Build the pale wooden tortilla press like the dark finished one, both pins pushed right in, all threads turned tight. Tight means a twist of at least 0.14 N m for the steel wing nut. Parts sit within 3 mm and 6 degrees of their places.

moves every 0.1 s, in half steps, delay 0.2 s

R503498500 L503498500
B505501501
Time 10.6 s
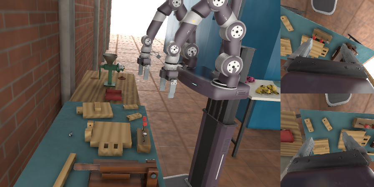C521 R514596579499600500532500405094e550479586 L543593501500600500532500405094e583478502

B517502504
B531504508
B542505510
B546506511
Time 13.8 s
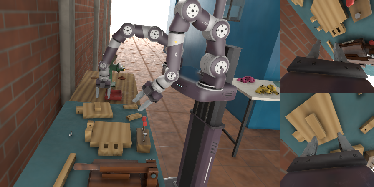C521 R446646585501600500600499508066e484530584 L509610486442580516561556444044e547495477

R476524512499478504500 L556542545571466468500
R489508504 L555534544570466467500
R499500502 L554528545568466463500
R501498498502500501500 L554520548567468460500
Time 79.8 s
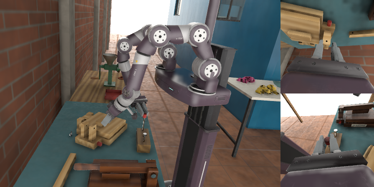C521 R521630515540535416410500457020e483541564 L469633482450584520461498408029e522519473

R503452500
R503466500
R503478500
hold
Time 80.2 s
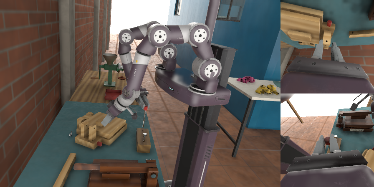C521 R521619515540535416410500457020e485531564 L469633482450584520461498408029e522519473

hold
R500498500
hold
B501500499
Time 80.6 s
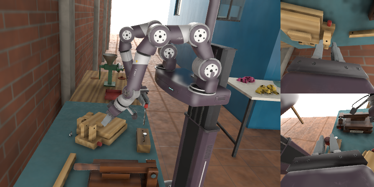C521 R521617514541534415410500457020e485530564 L469633482450584520461498408029e522519473

B506504490
B517511474
B528518458
B536523446
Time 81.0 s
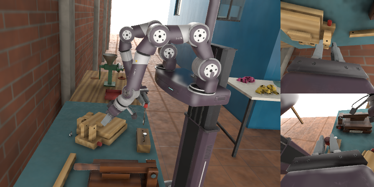C521 R520617515539534414409499459020e484530564 L467632483450584521459498409029e518520472

B541525439
B541525438
B537522444
B529518455
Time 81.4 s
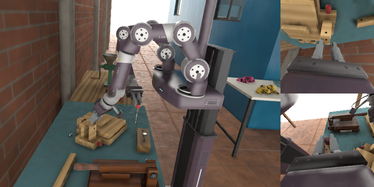C521 R506617509524535409403500475020e479530565 L448633487455584529444499417029e496520468

B518511471
R509498504
hold
hold
